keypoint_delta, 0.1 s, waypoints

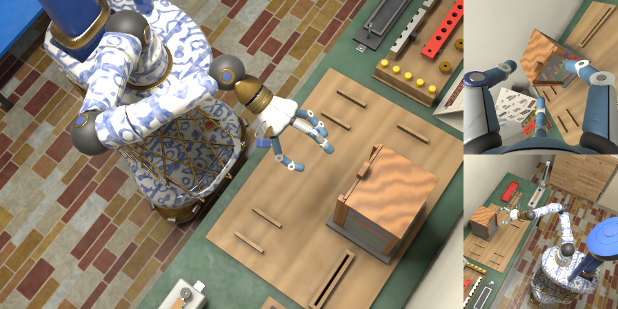R 51 1156 441, 70 52 -49, -41 85 32, 88, tips 0 -52 146, 45 26 147, -45 26 147. Base. Camera 2305, -10 93 35, 99 11 0

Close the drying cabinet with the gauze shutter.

R474486500500500500500500500t500500500i500500500m500500500 B500500500
